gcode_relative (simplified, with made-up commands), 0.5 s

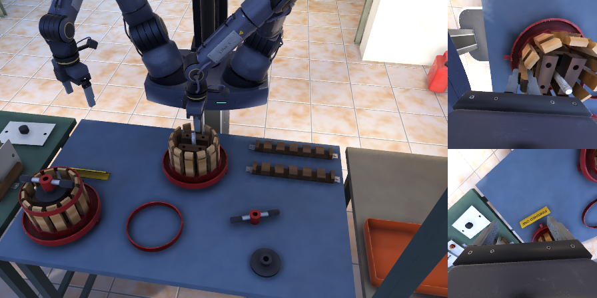R 342 -372 248, 0 0 -100, 56 83 0, 100. L 328 -10 129, 0 -1 -100, 100 -9 0, 15. Base. Camera 1242 119 931, -71 -3 -70, -5 100 0

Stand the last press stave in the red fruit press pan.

T2 G91 G1 X-0.1 Y-0.1 Z-15.6 A0.0 B0.0 C0.0 S0.1
